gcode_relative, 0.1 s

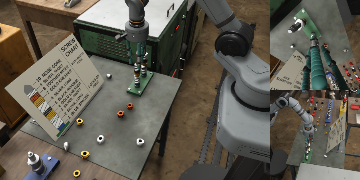R 532 -209 177, -1 0 -100, -100 -3 1, 47. Base. Camera 265 612 841, 23 -67 -70, -95 -32 -1

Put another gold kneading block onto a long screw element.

G91 G1 X0.4 Y-0.2 Z18.9
